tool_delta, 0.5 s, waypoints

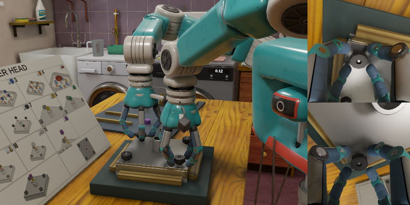R -35 304 791, 0 100 0, -100 0 -6, 36, tips 0 -25 123, 25 0 123, 0 25 123, -25 0 123. L 52 306 646, -1 100 0, -71 -1 -70, 37, tips 0 25 123, 25 0 123, 0 -25 123, -25 0 123. Base. Camera 383, 0 27 96, 100 1 0

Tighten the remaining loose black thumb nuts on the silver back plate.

R500500501500500384492t500504500i495500500m500496500r504500500 L500501500500500383492t500496500i495500500m500504500r504500500 B500500500
